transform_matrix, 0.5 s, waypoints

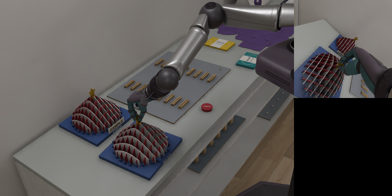R 312 572 166, 8 1 -100, 89 45 8, 2, tips 16 38 125, 24 55 126, 6 55 126, -10 42 57, -22 42 52. Base. Camera -657 1034 997, 73 -38 -57, -51 -86 -7
matrix: -0.451 0.889 0.082 0.312 0.892 0.451 0.015 0.572 -0.024 0.080 -0.997 0.166; gripper: 0.002; thumb: 0.016 0.038 0.125; index: 0.024 0.055 0.126; middle: 0.006 0.055 0.126; ring: -0.010 0.042 0.057; little: -0.022 0.042 0.052
base: 0.000 0.000 0.000

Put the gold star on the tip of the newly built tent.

matrix: -0.451 0.889 0.082 0.312 0.892 0.451 0.014 0.572 -0.024 0.080 -0.997 0.165; gripper: 0.007; thumb: 0.015 0.035 0.125; index: 0.024 0.058 0.126; middle: 0.006 0.058 0.125; little: -0.021 0.041 0.052
